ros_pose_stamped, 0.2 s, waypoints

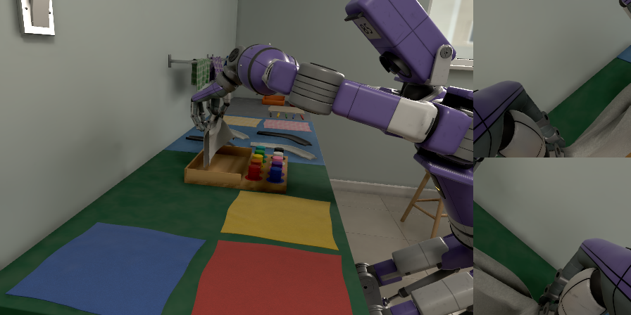R 694 -230 162, 2 0 -100, 99 13 2, 0, tips 17 38 124, 22 51 126, 5 47 125, -13 47 122. L 694 -50 163, 3 0 -100, -99 13 -3, 0, tips 16 -40 125, 22 -51 126, 6 -49 124, -13 -47 122. Base. Camera 460 949 385, 13 -95 -29, -99 -15 6
right_pose: {position: {x: 0.6944, y: -0.2296, z: 0.1622}, orientation: {x: 0.659, y: 0.752, z: 0.008, w: 0.006}}
right_gripper: {position: 0.0000}
right_thumb: {thumb_x: 0.0167, thumb_y: 0.0379, thumb_z: 0.1240}
right_index: {index_x: 0.0221, index_y: 0.0507, index_z: 0.1258}
right_middle: {middle_x: 0.0047, middle_y: 0.0475, middle_z: 0.1248}
right_ring: {ring_x: -0.0127, ring_y: 0.0469, ring_z: 0.1220}
left_pose: {position: {x: 0.6940, y: -0.0499, z: 0.1635}, orientation: {x: -0.660, y: 0.751, z: -0.011, w: 0.010}}
left_gripper: {position: 0.0000}
left_thumb: {thumb_x: 0.0159, thumb_y: -0.0395, thumb_z: 0.1246}
left_index: {index_x: 0.0219, index_y: -0.0509, index_z: 0.1259}
left_middle: {middle_x: 0.0056, middle_y: -0.0486, middle_z: 0.1244}
left_ring: {ring_x: -0.0127, ring_y: -0.0466, ring_z: 0.1218}
base: {forward: 0.0000, left: 0.0000, turn_left: 0.000}

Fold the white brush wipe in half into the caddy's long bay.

right_thumb: {thumb_x: 0.0217, thumb_y: 0.0784, thumb_z: 0.1003}
right_index: {index_x: 0.0172, index_y: 0.0229, index_z: 0.1105}
right_middle: {middle_x: 0.0051, middle_y: 0.0362, middle_z: 0.1181}
left_thumb: {thumb_x: 0.0217, thumb_y: -0.0822, thumb_z: 0.0995}
left_index: {index_x: 0.0175, index_y: -0.0230, index_z: 0.1108}
left_middle: {middle_x: 0.0049, middle_y: -0.0373, middle_z: 0.1179}
left_ring: {ring_x: -0.0127, ring_y: -0.0465, ring_z: 0.1218}
base: {forward: -0.0001, left: 0.0000, turn_left: 0.000}
